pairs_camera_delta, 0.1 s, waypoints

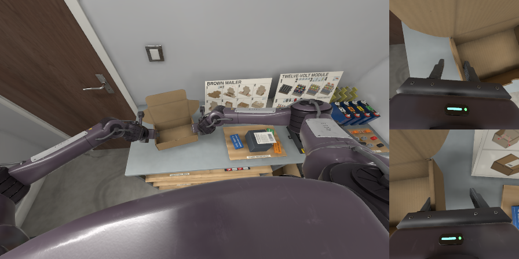R 28 -12 795, -14 4 99, 97 -19 14, 76. L -236 29 736, 9 9 99, 99 8 -10, 49. Base. Head -12 58. Camera 779, 0 -53 -85

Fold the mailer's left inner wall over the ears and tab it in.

R: position x=+29 y=-4 z=+2 rotation rx=-2.9 ry=+3.4 rz=-0.9 grip=-9 | L: position x=-15 y=+3 z=-3 rotation rx=-2.4 ry=+0.0 rz=+2.3 grip=-9 | base forward=+0 left=+0 turn_left=+0.0 | head pan=+0.5 tilt=+0.0
